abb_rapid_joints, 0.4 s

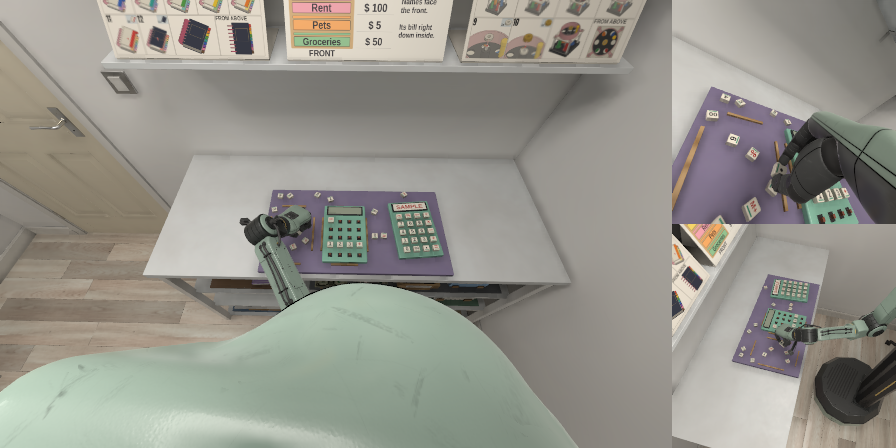R joints -48 8 97 -36 -83 58, 512 303 936, 8 -3 -100, 97 -22 9, 6, tips 19 39 149, 21 74 150, 8 54 76, -14 52 67. Torso joints 788. Base. Camera 95 22 1754, 50 16 -85, 31 -95 0
MoveAbsJ [-47.7,7.5,97.1,-36.3,-83.0,58.1], vmax, fine, tool0;
g_MoveTo 6.2;
Set_thumb [18.8,38.6,148.6];
Set_index [20.9,74.1,149.9];
Set_middle [8.2,53.8,76.1];
Set_ring [-13.6,52.1,67.2];
Set_torso [788.2];
Set_base [0.0,0.0,0.0];

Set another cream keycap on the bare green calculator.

MoveAbsJ [-39.3,-0.3,106.6,-24.0,-71.4,35.2], vmax, fine, tool0;
g_MoveTo 0.0;
Set_thumb [20.3,53.1,144.4];
Set_index [22.9,59.5,145.4];
Set_middle [8.2,53.8,76.0];
Set_ring [-13.6,52.2,67.2];
